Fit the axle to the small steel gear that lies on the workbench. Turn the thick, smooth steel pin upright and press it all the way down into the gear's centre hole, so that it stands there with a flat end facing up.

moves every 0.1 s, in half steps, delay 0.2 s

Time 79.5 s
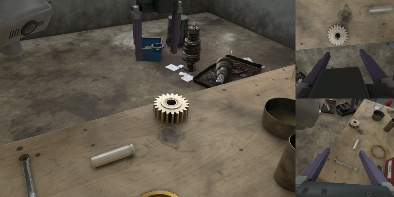C536 R434546329554565553572497430080e357525325 L506564386500600500409500459080e516513440

hold
L500500498500498502500
L497504490497492506500
L492508473494480511500
L488512456493468521500
L482516441494454531500
L477522430495444538500e501552462
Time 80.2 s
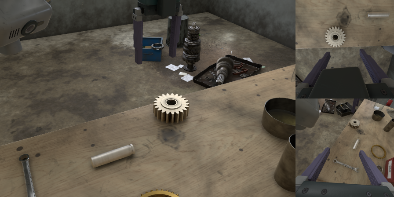C536 R434546329554565553572497430080e357525325 L504565382494600497413493450080e517514439

L472526423498436546500e496562457
L470530421505430551500e490566454
L467534419512426558500e484566453
L462538424518426559500e478564457
L461540432522430558500e473562462
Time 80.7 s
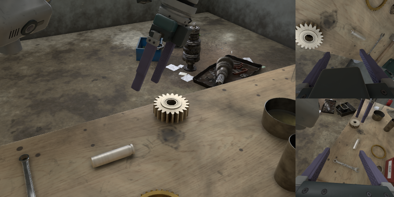C536 R434546329554565553572497430080e357525325 L498572363459590484463468413080e516529428

L462540442527440554500e470556466
L466538453527448550500e472546472
L469532463525458542500e473538478
L475526474520470531500e478528487
L486516486512482518500e487516492
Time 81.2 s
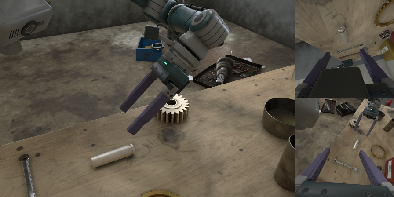C536 R434545329554565553572497430080e357525325 L488582347431566471530489405080e509544417

L495508495505492507500
hold
hold
L496514497
L492532497500500500460
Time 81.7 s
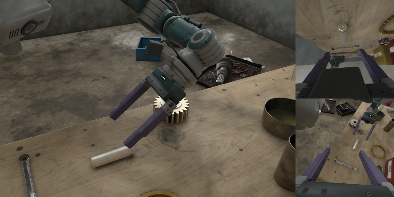C536 R434546329554565553572497430080e357525325 L485585345427560467541500409080e506548415

L490550497500502500460
L492556497500502498460
L494548497498500498460
L498538500500500500460
L500528500500500500460
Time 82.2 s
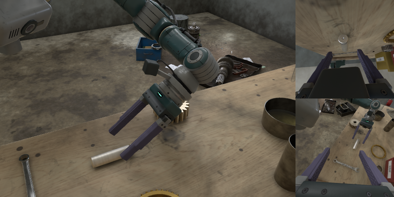C536 R434546329554565553572497430080e357525325 L483596344427560468540500408063e503551413

L500522498500500498460
L500512500500500498460
hold
hold
hold
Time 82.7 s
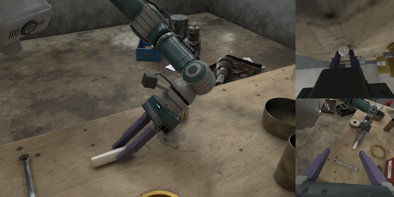C536 R434546329554565553572497430080e357525325 L483602344427560468540500408023e501553411

hold
L502500500
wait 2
L504484503494500497500
L507468505489502492500
L513460510474508484500
L516458516461514474500
L521460525456518468500
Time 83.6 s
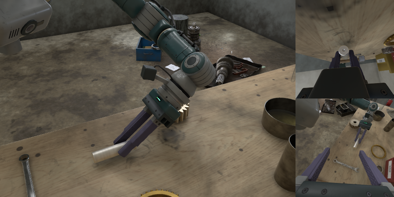C536 R434546329554565553572497430080e357525325 L484598345430562465539492408023e502552414

L526460530455520461500
L532462535453520457500
L535466539458522456500
L538470544462524452500
L540472546464524451500
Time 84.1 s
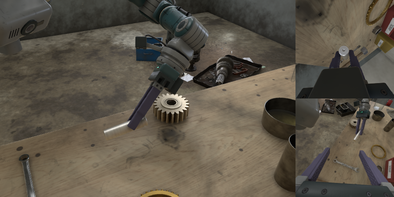C536 R434545329554565553572497430080e357525325 L491587352446567449512446417023e506548433

L542476548469526449500
L542478548473528448500
L542482548477528446500
L542484550479528445500
L540486548484528443500
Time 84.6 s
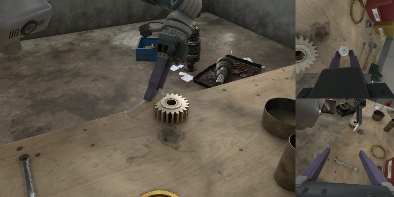C536 R434545329554565553572497430080e357525325 L502581365465571439463430439023e504540452

L538490546488530444500
L535494541492532444500
L531496537494532445500
L524500532497532445500
L520502527501532446500
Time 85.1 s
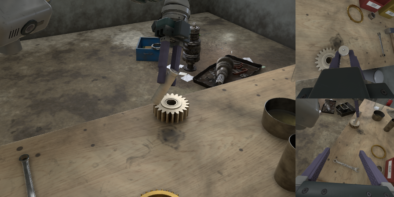C536 R434546329554565553572497430080e357525325 L512578377487576436417456465023e494541462

L514504518504530454500
L509504511505524464500e487506504
L505502507503516476500e488514498
L502502502502510486500
hold
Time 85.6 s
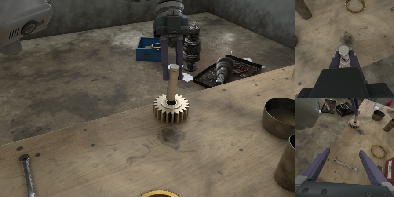C536 R434546329554565553572497430080e357525325 L516578382504579439401496489023e488542467

hold
L498498500500500500500
hold
hold
hold
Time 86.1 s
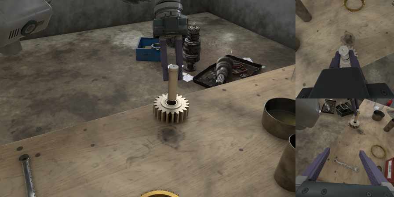C536 R434546329554565553572497430080e357525325 L515579382505580440400500492023e487543466

hold
L500502500
L500506500
L500508500500500498500
L500510500
L500512500
L500512500
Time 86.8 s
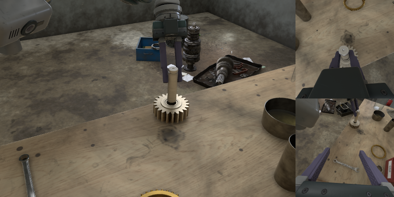C536 R434546329554565553572497430080e357525325 L515580382506580440400501492023e487543466

L500516500
L500520500
L500526500
L500526500
L500524502
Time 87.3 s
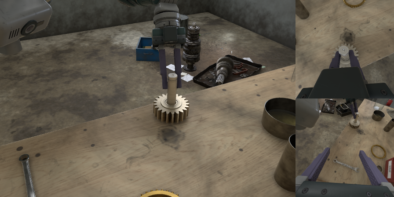C536 R434546329554565553572497430080e357525325 L515585382506580440400501492023e485544466

L500520500
L500514500
L502506500
L500504500
hold
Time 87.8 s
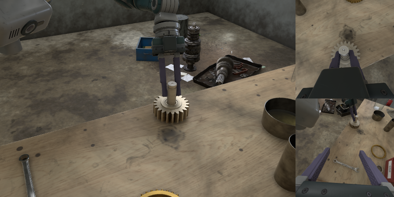C536 R434546329554565553572497430080e357525325 L515590382506580440400501492023e484546466

hold
L500506500500500500517
hold
hold
hold
hold
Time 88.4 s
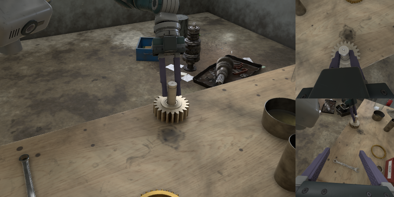C536 R434546329554565553572497430080e357525325 L515590382505579440400501492023e484546466

hold
hold
hold
L499494510500500500540
L498482528
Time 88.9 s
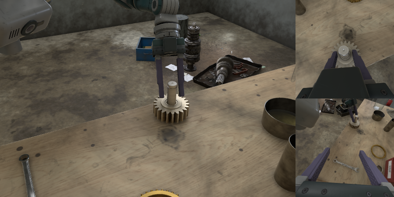C536 R434546329554565553572497430080e357525325 L515591382506580440400501492040e484546466

L498472546e465496521
L496468560e447508517
L494472562e444514510
L493480550e455516502
L496488532e474512498
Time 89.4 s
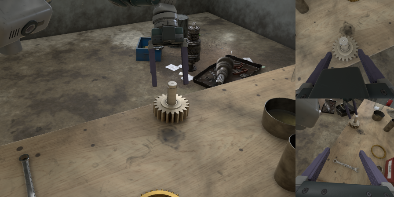C536 R434546329554565553572497430080e357525325 L515586391506580440400501492076e476546470

Le490506497
hold
hold
hold
hold
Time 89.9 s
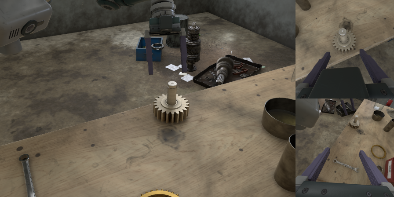C536 R434545329554565553572497430080e357525325 L514583398506580440400501492080e470548470

hold
hold
hold
hold
hold
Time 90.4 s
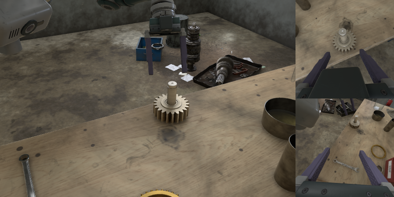C536 R434546329554565553572497430080e357525325 L514583398506580440400501492080e470548470

hold
hold
hold
hold
hold
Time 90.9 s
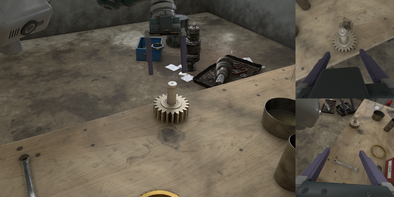C536 R434546329554565553572497430080e357525325 L514583398506580440400501492080e470548470

done
